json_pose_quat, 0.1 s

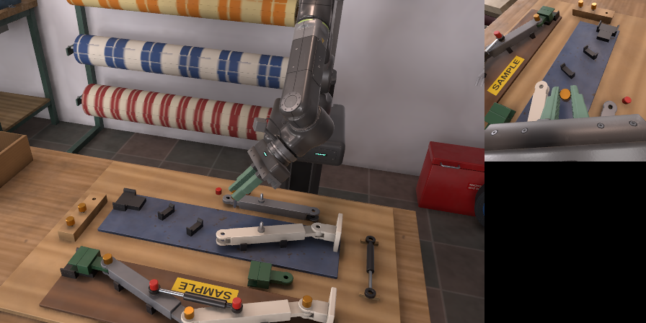R 605 -129 121, 34 -66 -67, -89 -45 0, 17. Base. Camera 1377 16 717, -82 -14 -55, -19 98 3
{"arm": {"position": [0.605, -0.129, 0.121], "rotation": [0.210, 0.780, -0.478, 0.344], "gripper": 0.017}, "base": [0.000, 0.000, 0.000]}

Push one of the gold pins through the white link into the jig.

{"arm": {"position": [0.605, -0.063, 0.122], "rotation": [0.186, 0.809, -0.431, 0.353], "gripper": 0.000}}
